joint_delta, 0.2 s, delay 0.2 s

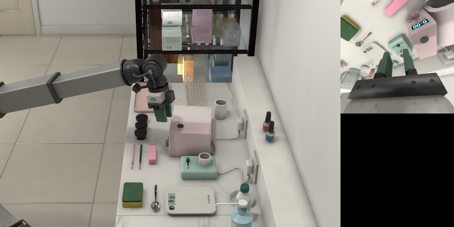R joints -31 109 233 251 -3 -99 10, 800 513 203, 18 5 -98, -34 94 -2, 28. Camera 1889 -554 1145, -60 61 -52, 71 70 0

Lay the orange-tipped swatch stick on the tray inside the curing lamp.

R420492488487492537519500
